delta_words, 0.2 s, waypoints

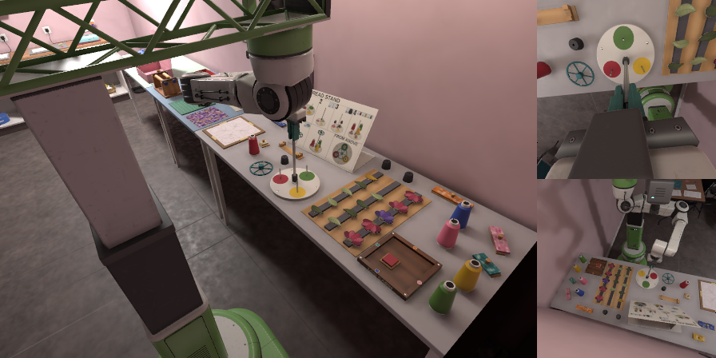R 55 602 1042, 0 100 0, 64 0 -77, 11. Base. Camera 851, -5 61 79, 100 8 0

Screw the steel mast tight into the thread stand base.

R left 1 cw 29 close 11 B500500500
